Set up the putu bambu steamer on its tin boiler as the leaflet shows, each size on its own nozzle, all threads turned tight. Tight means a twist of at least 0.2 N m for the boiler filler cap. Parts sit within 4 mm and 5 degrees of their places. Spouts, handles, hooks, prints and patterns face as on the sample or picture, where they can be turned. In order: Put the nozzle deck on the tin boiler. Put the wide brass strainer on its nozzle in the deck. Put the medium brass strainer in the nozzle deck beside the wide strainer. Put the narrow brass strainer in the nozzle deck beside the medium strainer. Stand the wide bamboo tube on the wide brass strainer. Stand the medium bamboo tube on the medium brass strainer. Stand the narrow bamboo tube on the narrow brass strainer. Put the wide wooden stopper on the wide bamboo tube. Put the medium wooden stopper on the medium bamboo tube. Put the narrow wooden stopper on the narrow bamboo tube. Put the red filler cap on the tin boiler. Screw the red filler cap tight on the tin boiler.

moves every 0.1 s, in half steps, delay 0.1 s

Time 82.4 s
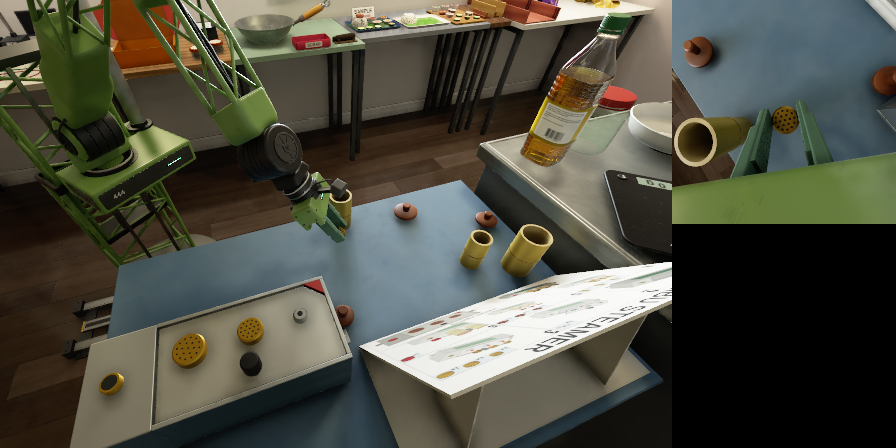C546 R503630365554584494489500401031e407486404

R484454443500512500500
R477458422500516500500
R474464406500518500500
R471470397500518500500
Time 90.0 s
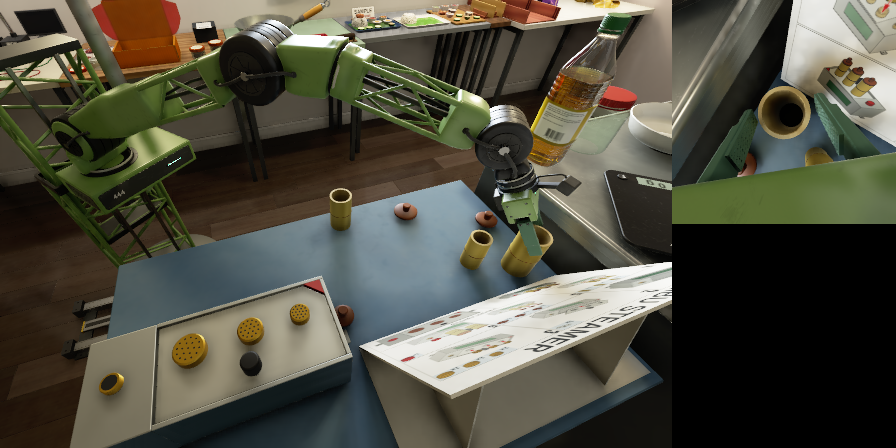C546 R604626355552582475457500410076e464555408

R508514497
R504508500
hold
R500500500500500500460
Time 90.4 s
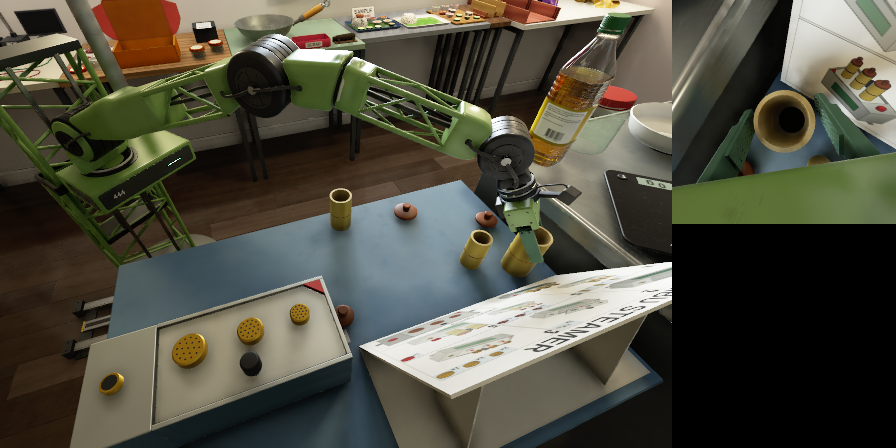C546 R606629354552582475457500410076e465560407

R500500500500500500460
R500502500500500500460
R500500500500500500460
R500500500500500500490
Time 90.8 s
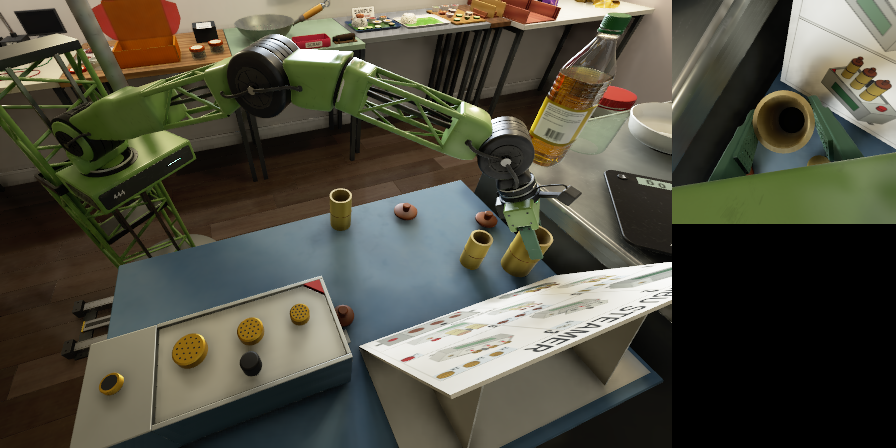C546 R606629354552582475457500410061e465560407

R500500500500500500490
R500500500500500500490
hold
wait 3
R500472500
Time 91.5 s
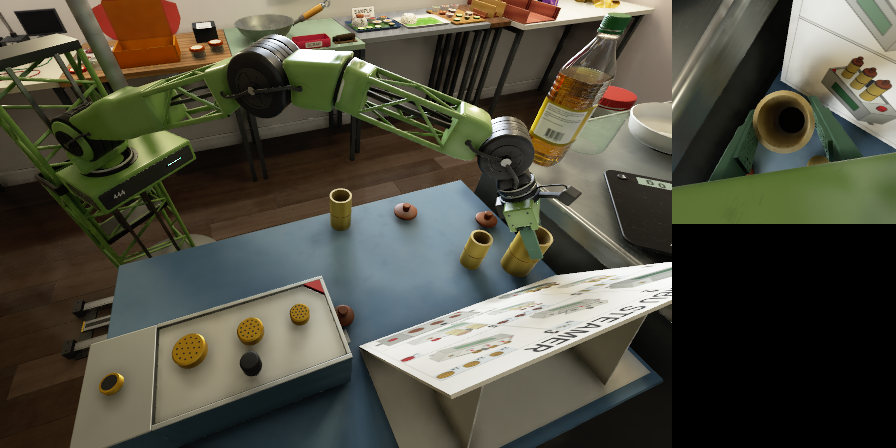C546 R606629354552582475457500410060e466560407

R500444500
R498422500500504500500
R496422496500506500500
R483430492500506500500
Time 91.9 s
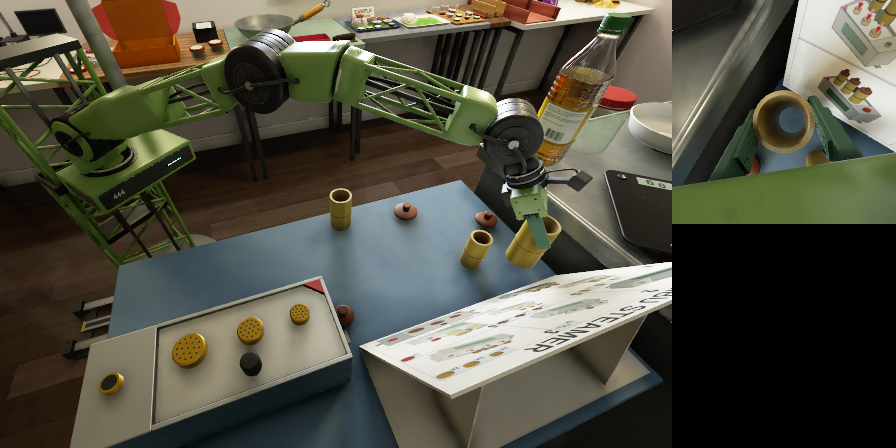C546 R606619354551582475456500410060e465557408

R466444486500508500500
R443456478500508500500
R424464470500510500500
R408466464500512500500
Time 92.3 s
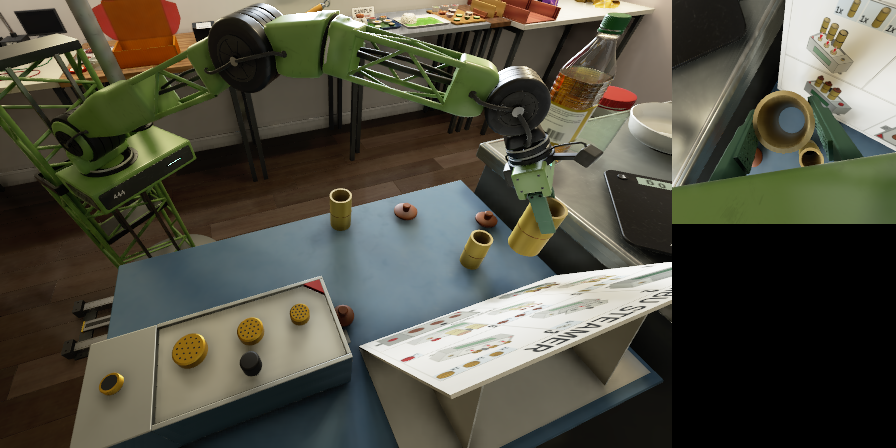C546 R599607351550582472451500413060e459544408

R401476462500512502500
R397482461500512502500
R397484461500514502500
R399486461500514502500
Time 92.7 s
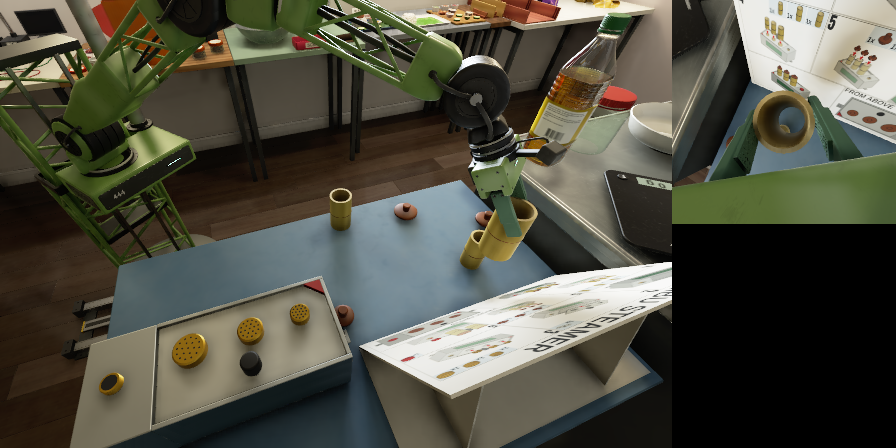C546 R578601343548582467443500418060e444521406

R399488461502514502500
R397488459502516500500
R397490459500516500500
R397492461500516502500
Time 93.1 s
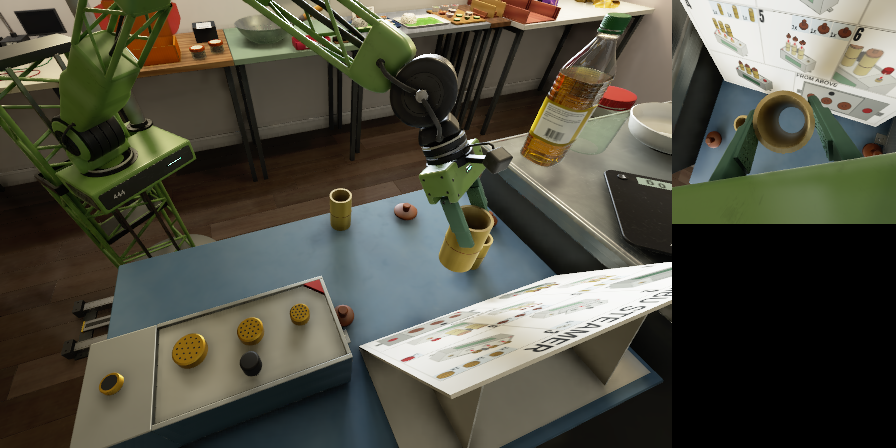C546 R555598334544582463434501425060e429505404

R397492461500516502500
R397492461500516502500
R399494461500516500500
R397496461500516500500
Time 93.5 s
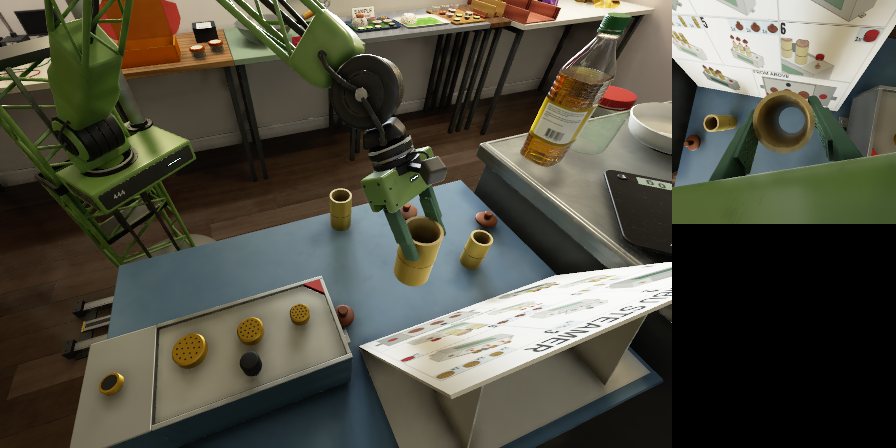C546 R532596325539582458426500433060e416494402

R397494461500516502500
R397492461500516502500
R397496461500516502500
R397494461500514500500
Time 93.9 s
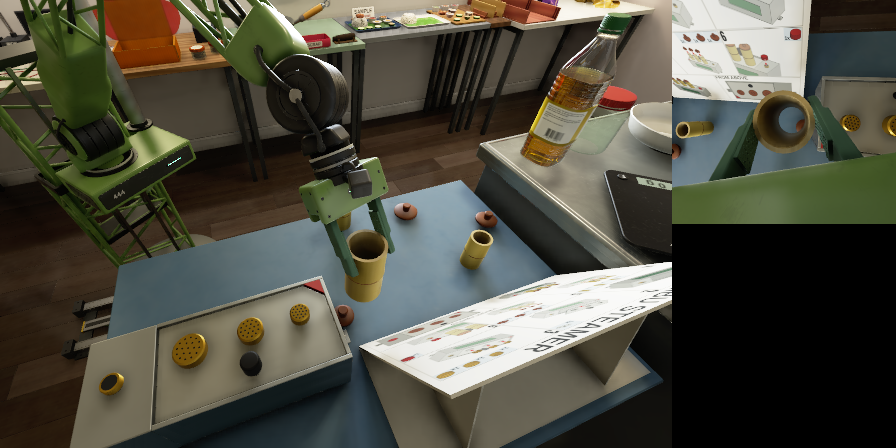C546 R509595316533582453418500442060e404485401

R397494461500514500500
R397494459500514502500
R397496461500514502500
R397496461500514500500
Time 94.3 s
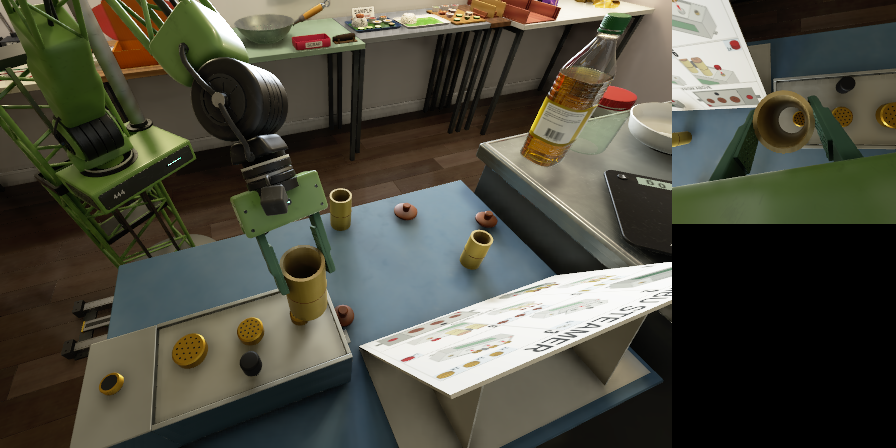C546 R486594308528582450413500451060e392479399

R397496461500512500500
R397496461500512502500
R399496463500512502500
R406496464500510500500
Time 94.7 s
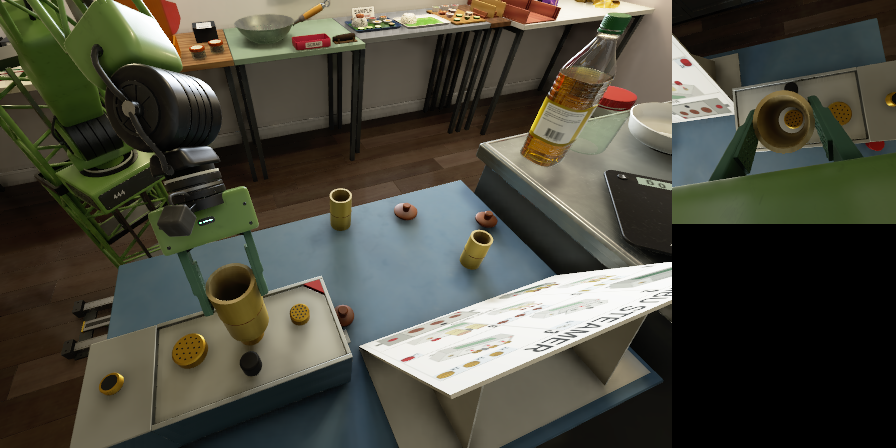C546 R463593299523582448408500460060e380474396

R414498469500508500500
R439510478500506500500
R466518488500504500500
R485514494
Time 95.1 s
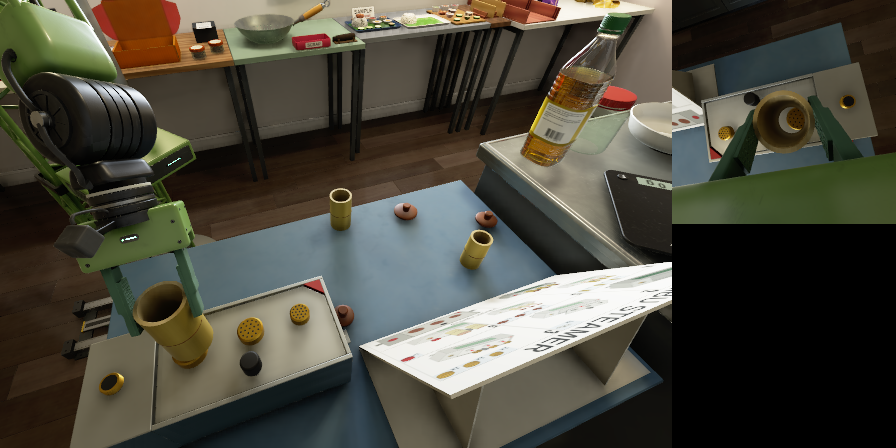C546 R445593293520582446406501465060e371471394

R496504498
hold
hold
hold
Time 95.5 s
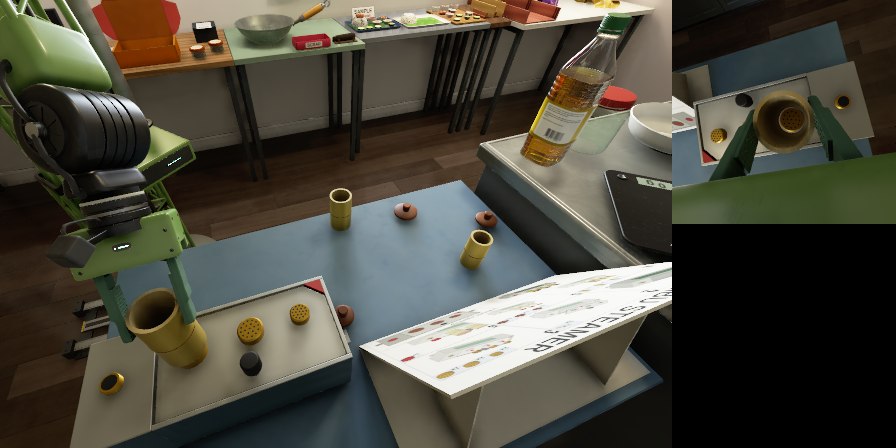C546 R444595292520582446406500466060e371471393

hold
R500508500
R500516500
R502520500
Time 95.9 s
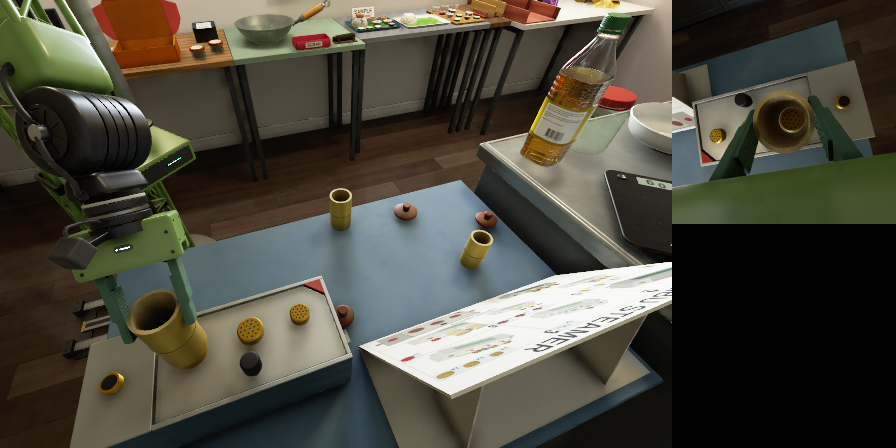C546 R443597292520582446406500466060e372471393

R502518500
R500516500
R500516500
R500514500
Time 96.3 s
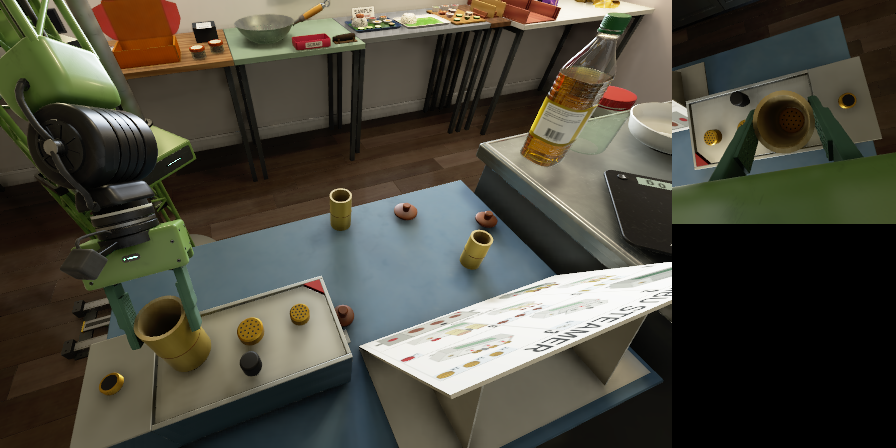C546 R444600292520582446406501466060e373473391

R500510500
hold
hold
hold
R500500500
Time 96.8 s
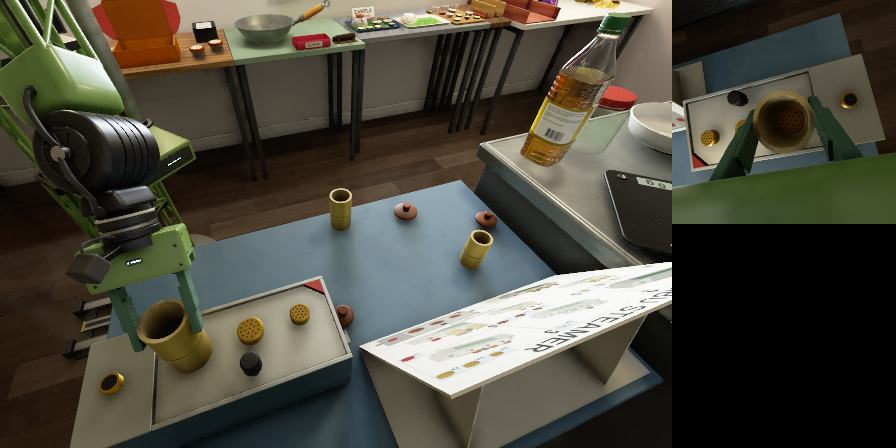C546 R444602292520582446406500466060e374473391

hold
hold
hold
R500500498500500500516
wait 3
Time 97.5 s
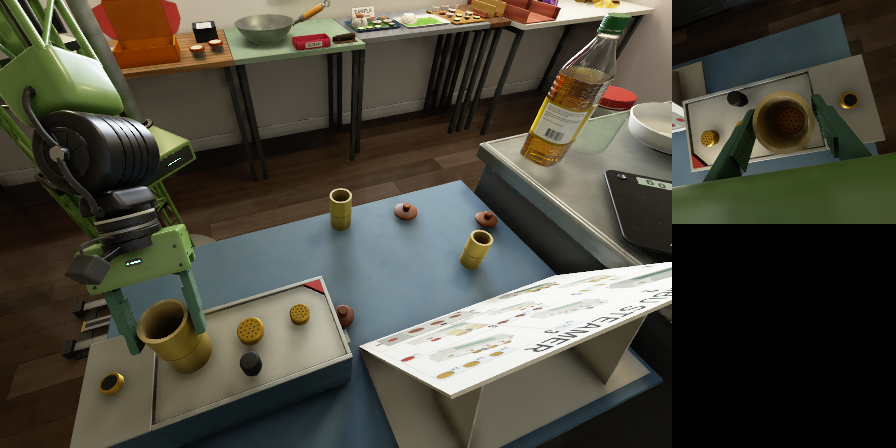C546 R444602291520582446406500466075e374474391

R498492504
R496470515
R493450525
R495444527
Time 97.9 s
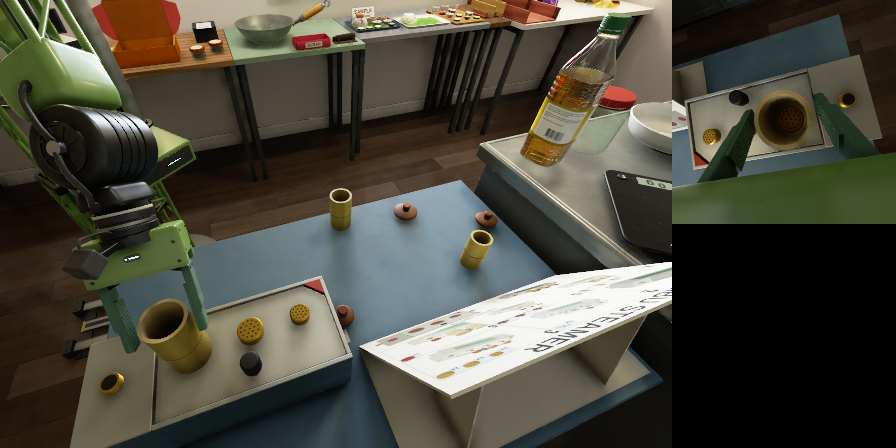C546 R443599293520582446406500466076e372472393

R504454534502498500500
R520476552502496502500
R536494571500494502497
R547510583500492500497
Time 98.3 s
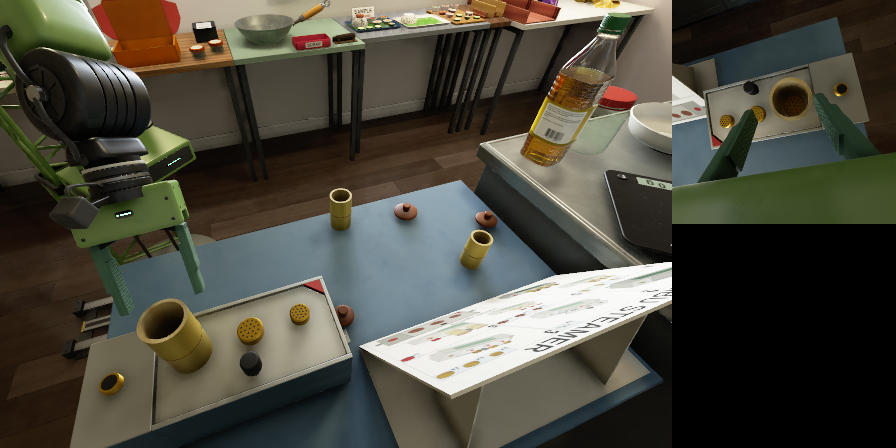C546 R444590301520582447406500465076e369467401

R550516591502490500496
R552520593502490502500
R554522593502490502500
R552522593502488500500
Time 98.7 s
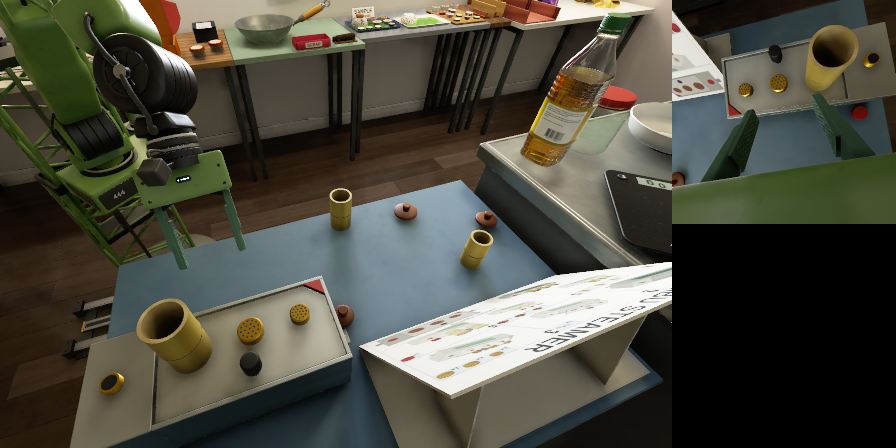C546 R455593321523583449409500458072e373465410

R552522591502488500496
R552526591502488500500
R554526591502488500500
R552526593502488502500
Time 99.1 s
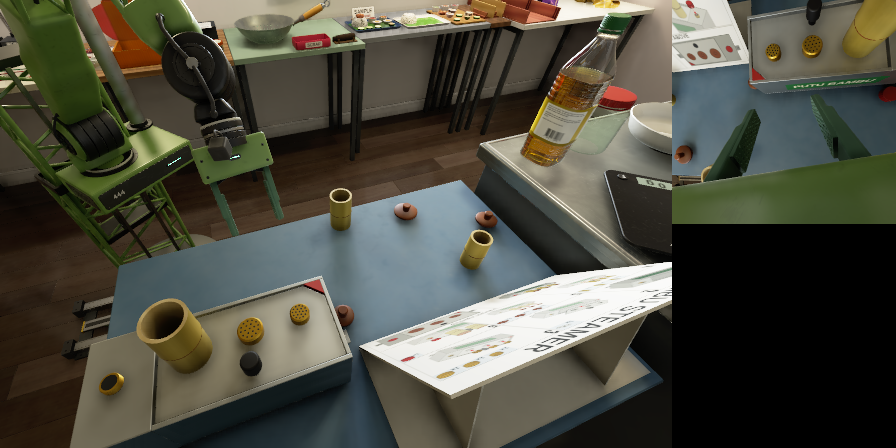C546 R467598341527583452413500451068e379466417

R552526593502488502500
R552526591502488500500
R552526591502488500500
R552528591502490500500
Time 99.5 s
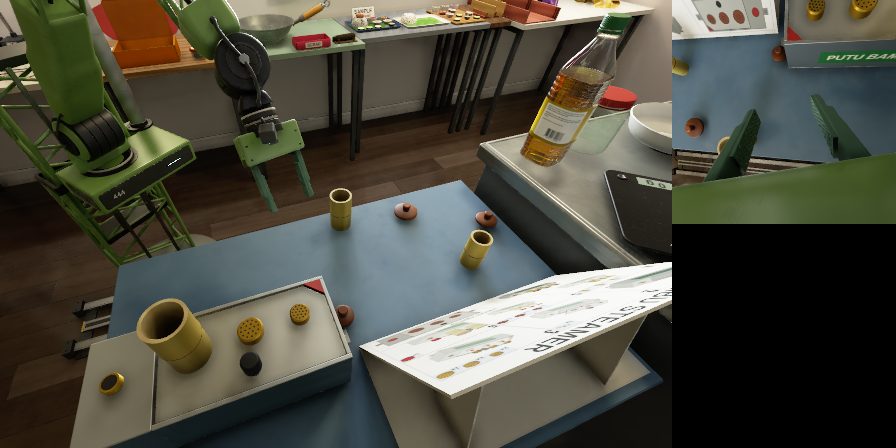C546 R479603361531584455418500443068e387467425

R552528591502490500500
R552526589500490500500
R551526585500490502500
R546526575502492502500
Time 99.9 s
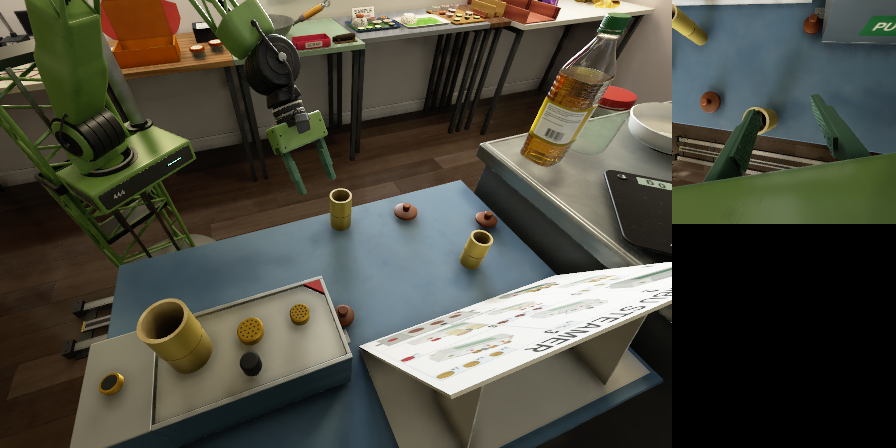C546 R490609381534584458422500437068e395470433

R536526552502494500500
R524534522
R514534500
R506518497
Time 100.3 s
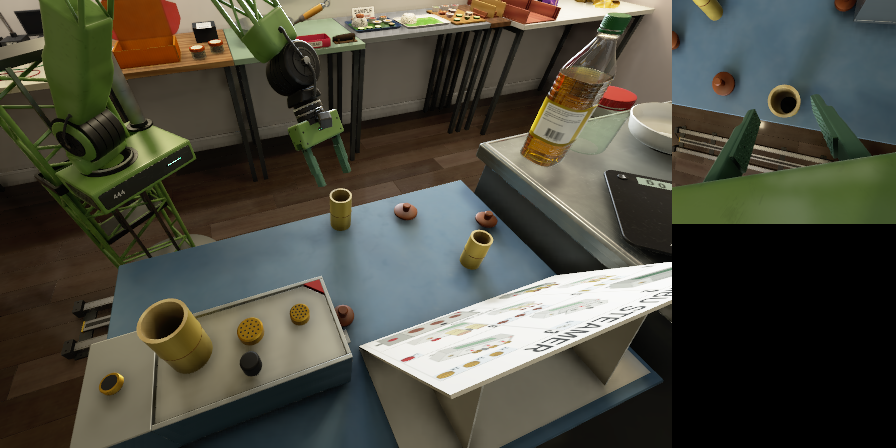C546 R499616393535585460425500434068e403474437

hold
hold
hold
R505518493500498500500
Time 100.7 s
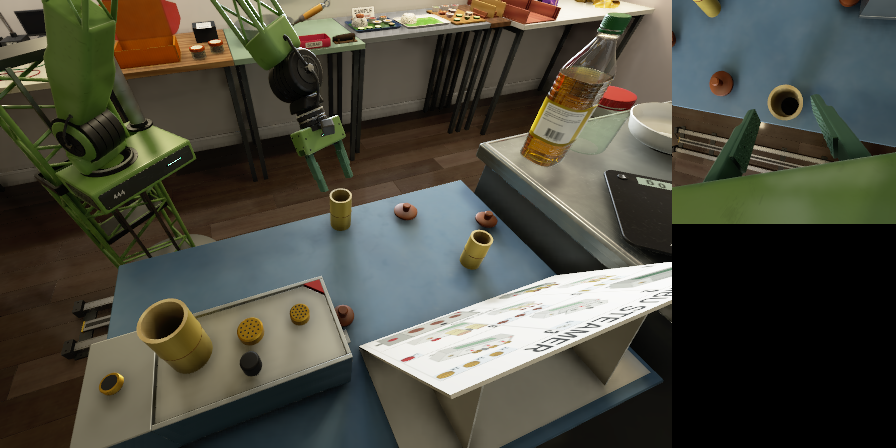C546 R499618393535585460425500434068e405475436

R513536487
R516548482
R512544485
R510538485
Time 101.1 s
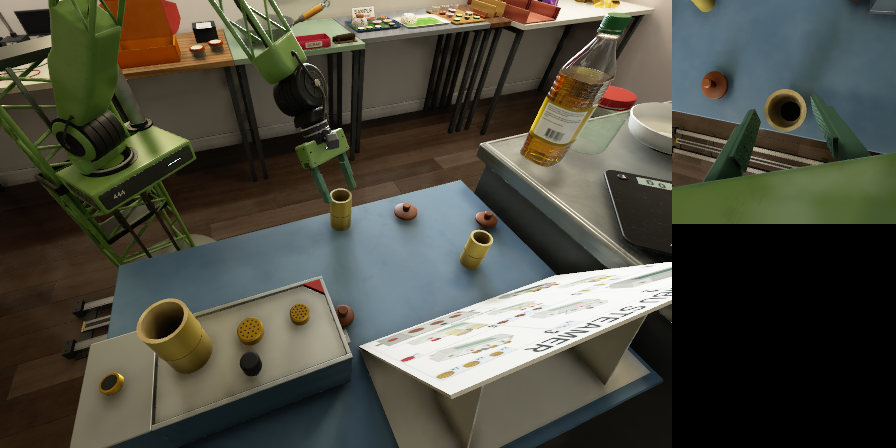C546 R502625390535585461426500433068e410479434

R511532489
R507524493
R506516495
hold
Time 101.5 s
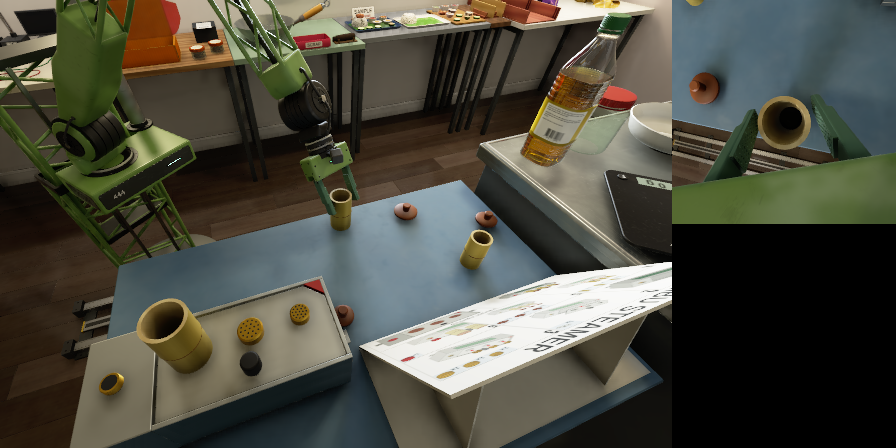C546 R504632388535585461426500433068e416484431

hold
hold
R500500500500500500460
R500502500500500500460
R500502500500500500460
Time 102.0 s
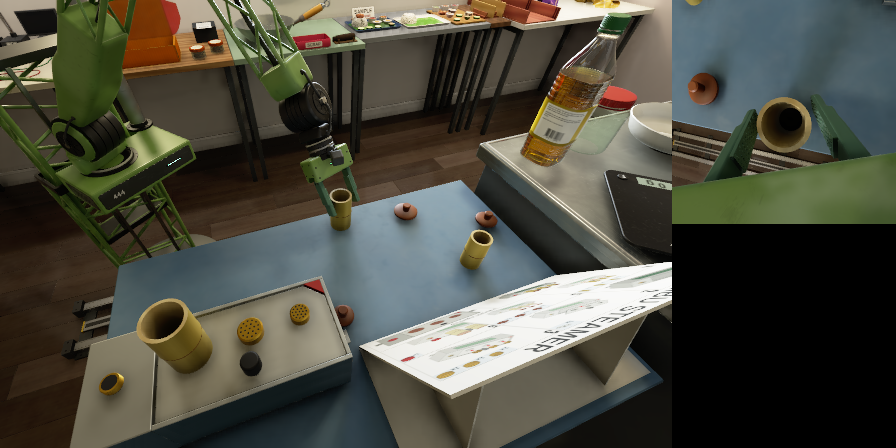C546 R504633387535585461426500433065e417485431

R500500500500500500460
R500500500500500500490
R500500500500500500490
R500500500500500500490
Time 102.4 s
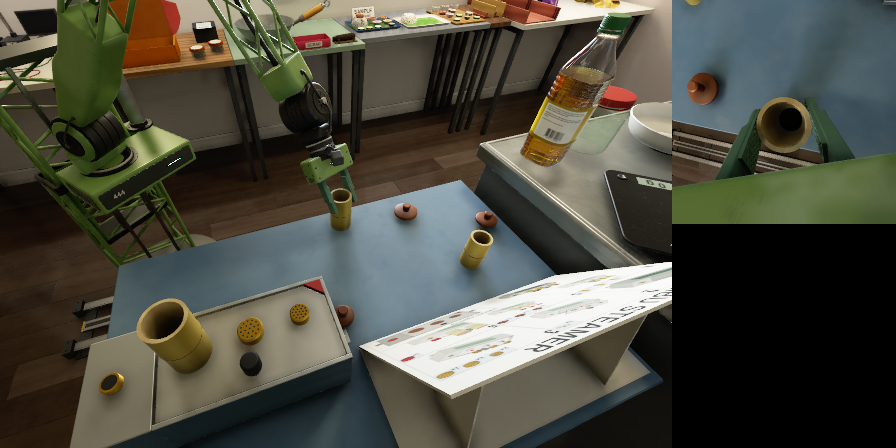C546 R504633387535585461426500433052e417485431

hold
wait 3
R500478500
R500456498
R495450490
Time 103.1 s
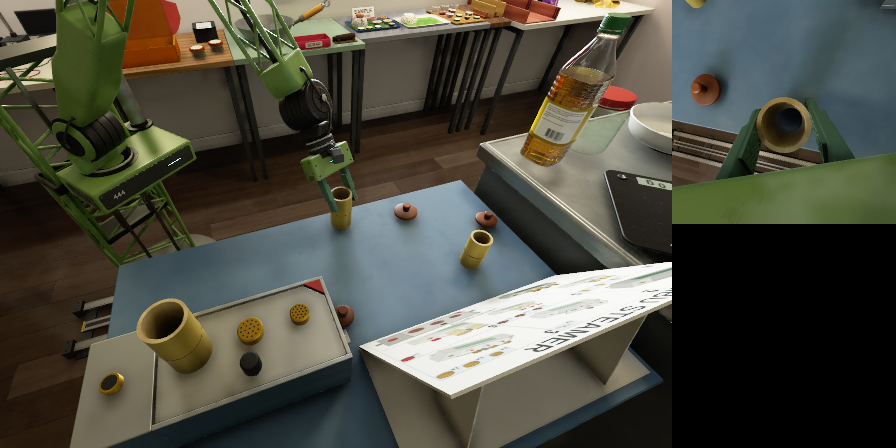C546 R504630387535585461426500433052e416484431

R491454477500502500500
R481458452
R470458429500502500500
R465462415500504500500
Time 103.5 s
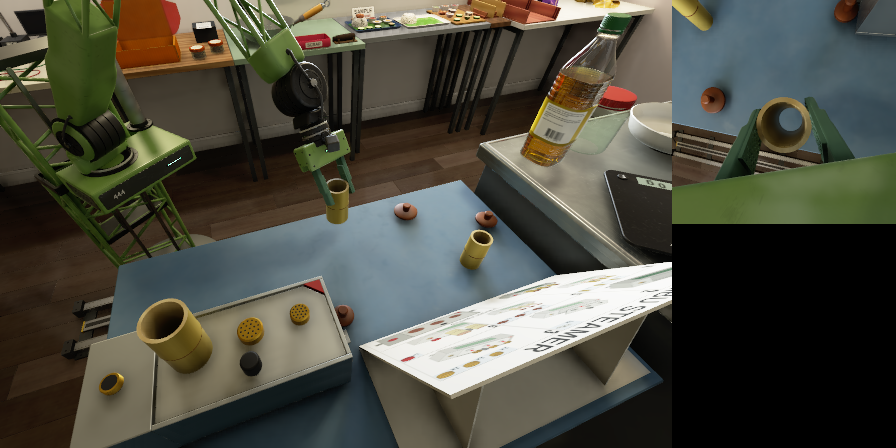C546 R501620380535585460425500434052e408479430

R462464412500504500500
R462464410500504500500
R462464408500506500500
R462466410
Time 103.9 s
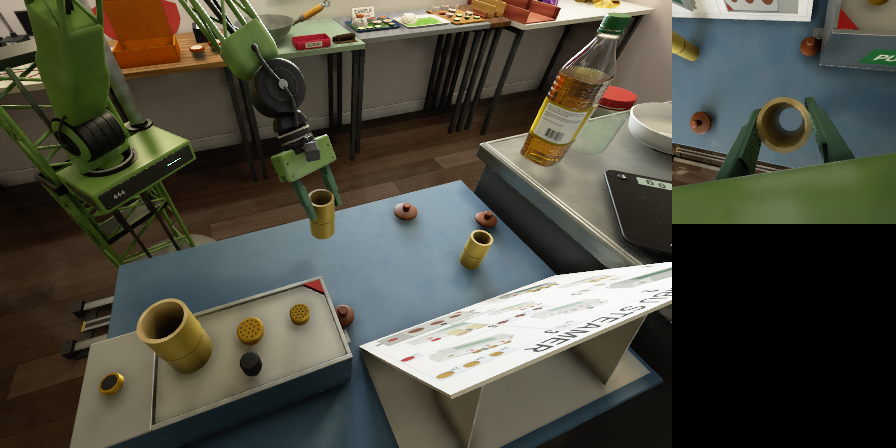C546 R493612360534585460423500436052e399475421

R460468410498504500500
R460466410500504500500
R462466410500506500500
R462470408
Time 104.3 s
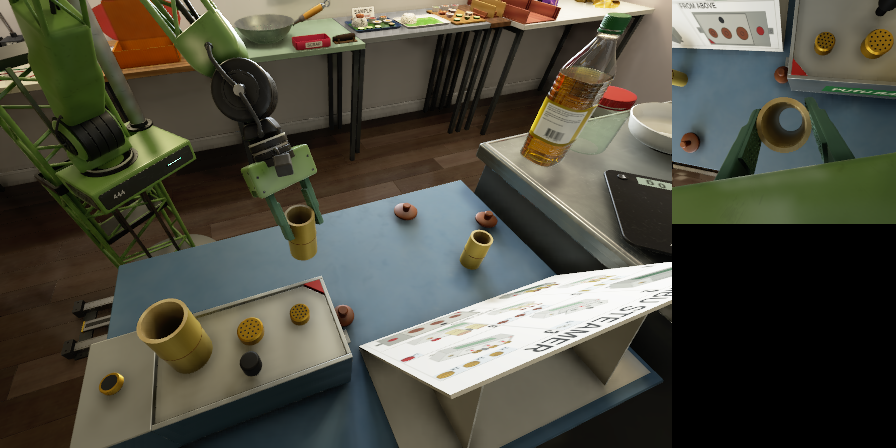C546 R484604340533585459421500438052e391473413

R464470409498504500500
R462470408500504500500
R462470408500504500500
R462474410500504500500
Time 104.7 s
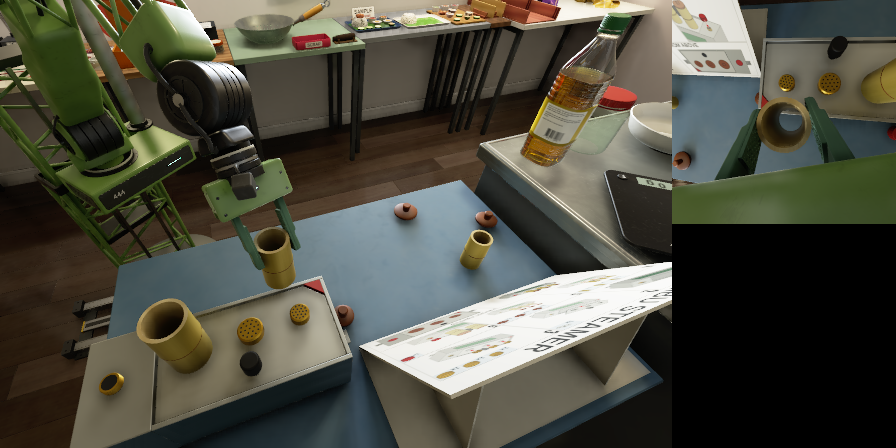C546 R475598320531585458419500441052e385473404

R463476414498504500500
R468486425
R476500442500502500500
R489518469
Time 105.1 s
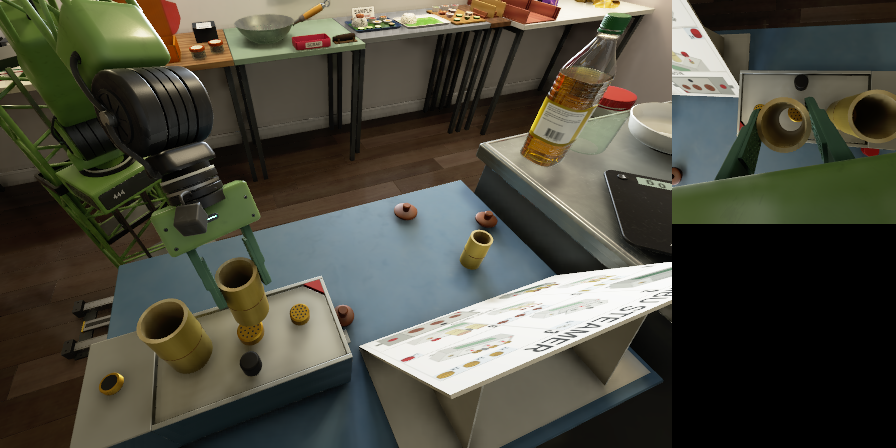C546 R468594302530585457418500443052e380474396

R495532490
R500526500
hold
hold
